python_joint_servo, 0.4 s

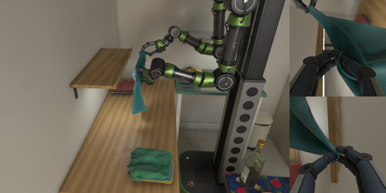R joints -7 -15 135 5 -81 -7, 533 -135 435, 95 26 -19, 19 5 98, 0, tips 0 -10 146, 12 4 147, -12 4 147. L joints 2 -5 111 32 -85 -56, 539 63 353, 53 -82 -21, -11 18 -98, 0, tips 0 7 145, 12 -4 146, -12 -5 147. Torso joints 843. Base. Camera 398 1243 891, 8 -86 -51, -100 -9 -1
right.servo_j([-0.125, -0.267, 2.349, 0.089, -1.408, -0.125])
right.gripper.move(0.000)
right.move_thumb(0.000, -0.010, 0.146)
right.move_index(0.012, 0.004, 0.147)
right.move_middle(-0.012, 0.004, 0.147)
left.servo_j([0.037, -0.082, 1.942, 0.553, -1.491, -0.972])
left.gripper.move(0.000)
left.move_thumb(0.000, 0.007, 0.145)
left.move_index(0.012, -0.004, 0.146)
left.move_middle(-0.012, -0.005, 0.147)
torso.move(0.843)
base.move(0.000, 0.000, 0.000)

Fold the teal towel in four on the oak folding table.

right.servo_j([-0.152, -0.232, 2.480, 0.105, -1.586, -0.132])
right.move_thumb(0.000, 0.016, 0.131)
right.move_index(0.012, -0.016, 0.136)
right.move_middle(-0.012, -0.017, 0.136)
left.servo_j([-0.050, -0.136, 1.976, 0.493, -1.440, -0.886])
left.move_thumb(0.000, -0.018, 0.131)
left.move_index(0.012, 0.014, 0.137)
left.move_middle(-0.012, 0.016, 0.136)
